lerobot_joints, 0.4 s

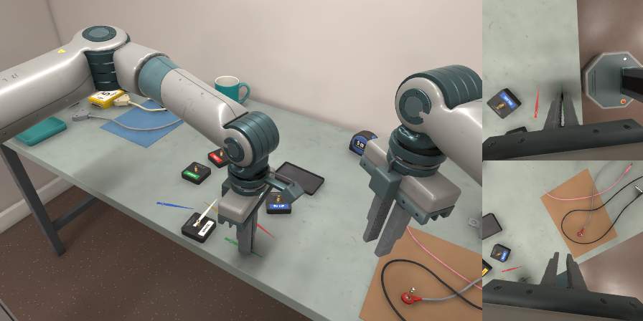R joints 96 58 -81 115 99 -102 95, 526 -329 123, 0 0 -100, -61 -79 0, 20. L joints 96 3 -97 103 94 -82 13, 478 -110 12, 0 0 -100, -100 -6 0, 6. Torso joints 563. Camera 110 -318 563, 67 41 -62, 53 -85 1
{"right_j1.pos": 96.0, "right_j2.pos": 58.5, "right_j3.pos": -80.6, "right_j4.pos": 115.1, "right_j5.pos": 98.9, "right_j6.pos": -101.5, "right_j7.pos": 95.4, "right_grip.pos": 15, "left_j1.pos": 95.9, "left_j2.pos": 2.7, "left_j3.pos": -97.4, "left_j4.pos": 102.9, "left_j5.pos": 94.0, "left_j6.pos": -81.6, "left_j7.pos": 13.0, "left_grip.pos": 5, "t1.pos": 563.3}

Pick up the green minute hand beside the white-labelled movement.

{"right_j1.pos": 95.9, "right_j2.pos": 58.5, "right_j3.pos": -80.7, "right_j4.pos": 115.0, "right_j5.pos": 98.8, "right_j6.pos": -101.4, "right_j7.pos": 95.3, "right_grip.pos": 15, "left_j1.pos": 96.4, "left_j2.pos": 2.9, "left_j3.pos": -98.5, "left_j4.pos": 103.0, "left_j5.pos": 94.1, "left_j6.pos": -80.8, "left_j7.pos": 32.9, "left_grip.pos": 6, "t1.pos": 564.5}
